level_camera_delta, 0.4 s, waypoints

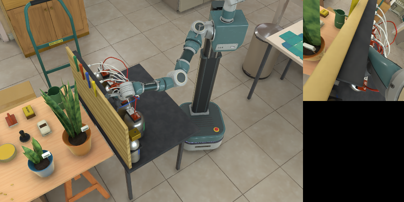R -198 1339 1049, -9 96 -25, -47 18 86, 10, tips 13 34 124, 22 59 125, 5 60 125, -10 43 56, -22 42 51. Base. Camera 2334, 1 77 64, 100 -1 0

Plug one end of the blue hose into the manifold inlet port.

R500500501500500500490t501504499i500498499m500498499r500500500l500500500 B500500499
